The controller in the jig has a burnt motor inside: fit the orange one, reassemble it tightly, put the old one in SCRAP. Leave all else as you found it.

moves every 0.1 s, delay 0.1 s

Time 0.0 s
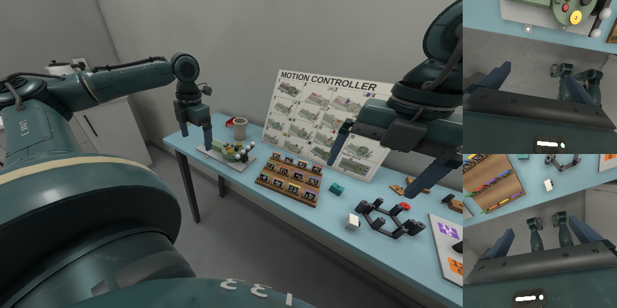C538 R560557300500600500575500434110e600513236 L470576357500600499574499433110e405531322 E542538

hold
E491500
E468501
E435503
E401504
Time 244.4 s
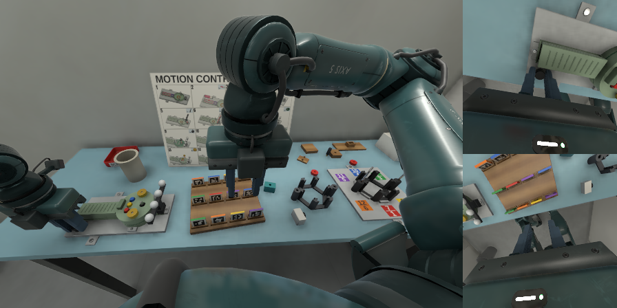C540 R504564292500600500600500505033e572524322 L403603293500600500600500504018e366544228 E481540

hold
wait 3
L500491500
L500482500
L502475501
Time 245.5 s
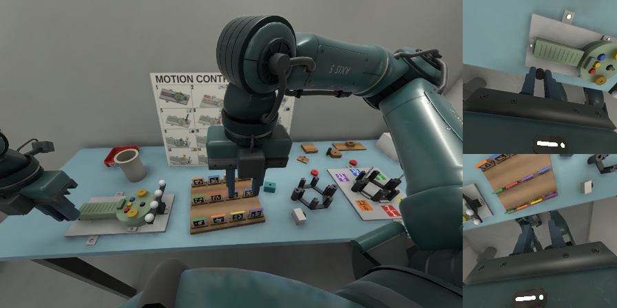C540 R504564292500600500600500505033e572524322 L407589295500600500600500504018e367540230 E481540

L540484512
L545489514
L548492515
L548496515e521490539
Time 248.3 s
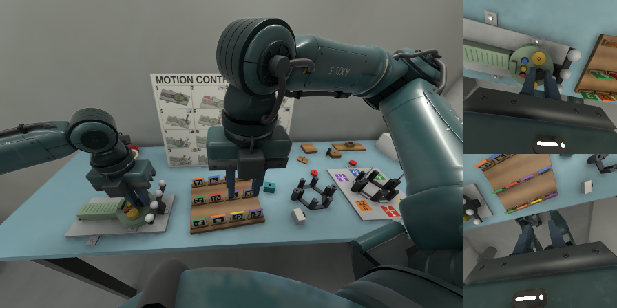C540 R504565292500600500600500505033e572524322 L441594305500600500600500505018e381539260 E481540

L499513499
hold
hold
L500510499
L500507500
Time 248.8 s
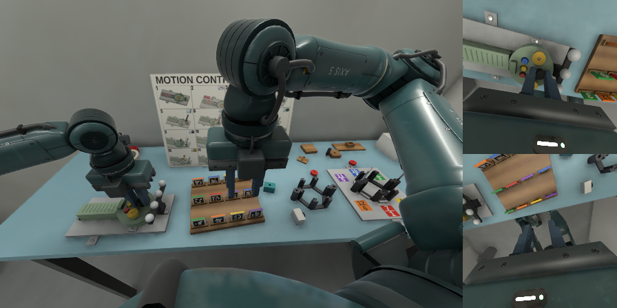C540 R504565292500600500600500505033e572524322 L441594305500600500600500505018e381539260 E481540

L500503500
L500501499
L500500499
L500499500
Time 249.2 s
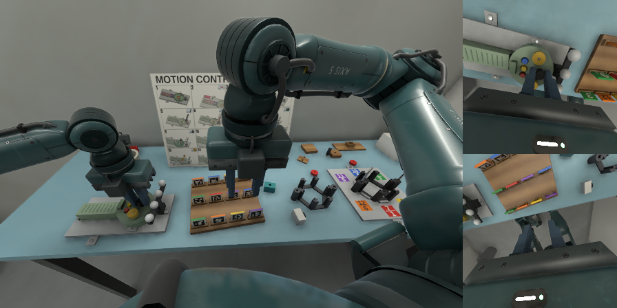C540 R504565292500600500600500505033e572524322 L441593305500600500600500505018e381539260 E481540

hold
hold
L500499500500500500510
hold
hold
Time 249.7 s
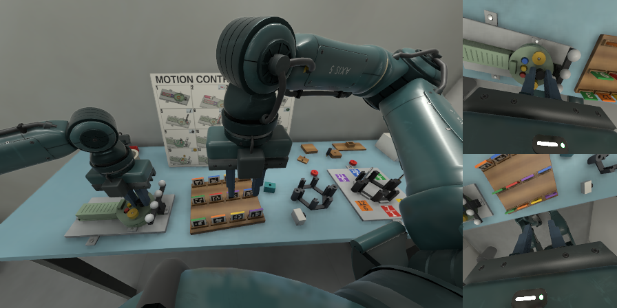C540 R504565292500600500600500505033e572524322 L441594305500600499600500505022e381539260 E481540

hold
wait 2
L500490499
L500479499
L500467500
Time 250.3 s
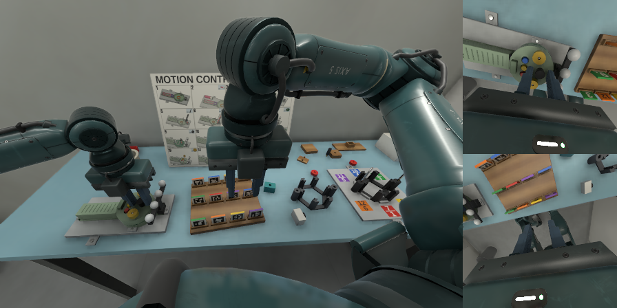C540 R504565292500600500600500505033e572524322 L441592305500600499600500505028e381538260 E481540

L500463500e502481499
L500469500e502483499
L500481500e501490499
L500491500e501495500
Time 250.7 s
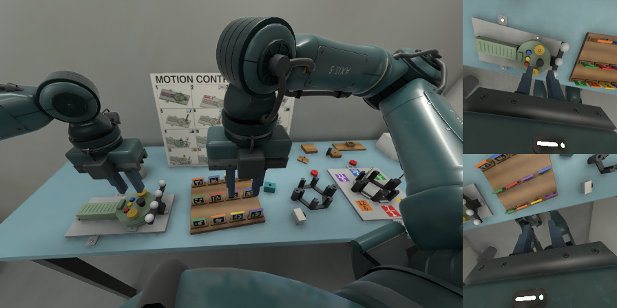C540 R504565292500600500600500505033e572524322 L441578305500600500600500505028e382531259 E481540

L500496500
hold
L500500500
hold
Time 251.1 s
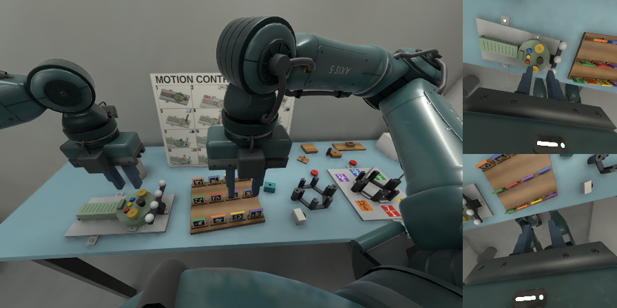C540 R504565292500600500600500505033e572524322 L441576305500600499600500505028e382530259 E481540

hold
hold
hold
hold
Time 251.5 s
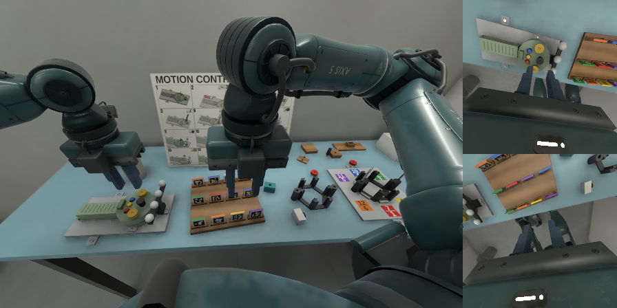C540 R504565292500600500600500505033e572524322 L441576305500600499600500505028e382530259 E481540

hold
hold
hold
hold
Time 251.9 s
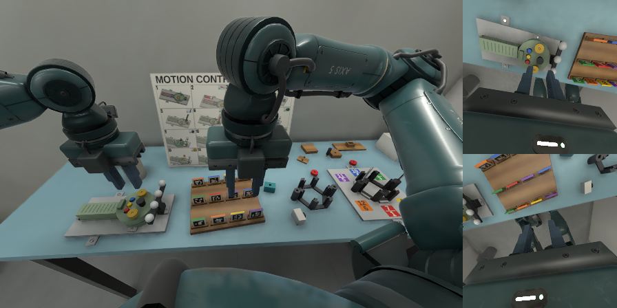C540 R504565292500600500600500505033e572524322 L441576305500600499600500505028e382530259 E481540

done
